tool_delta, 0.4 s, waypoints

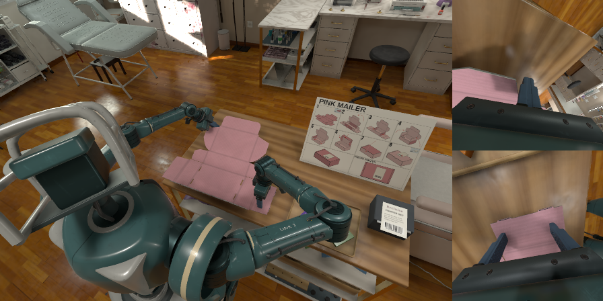R 70 882 512, 0 100 0, -45 0 -89, 87. L -136 837 918, 53 81 25, 24 -42 87, 0. Base. Camera 897, -8 74 66, 99 10 0

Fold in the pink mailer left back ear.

R500502514499500500501 L501495502501500500500 B500500500
